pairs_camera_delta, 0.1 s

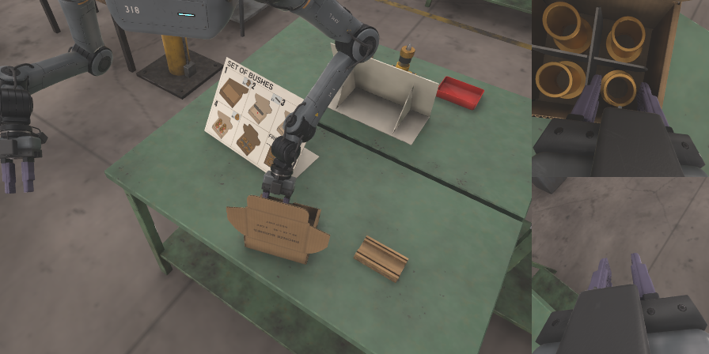R -602 27 954, 7 100 -1, -100 7 -7, 32. L 25 108 1242, -17 91 37, -95 -25 18, 54. Base. Camera 1093, 1 -63 -78

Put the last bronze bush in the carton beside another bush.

R: position x=+0 y=+0 z=+0 | L: position x=+0 y=-22 z=-27 rotation rx=+0.0 ry=+0.6 rz=+0.8 grip=-26 | base forward=+0 left=+0 turn_left=+0.0
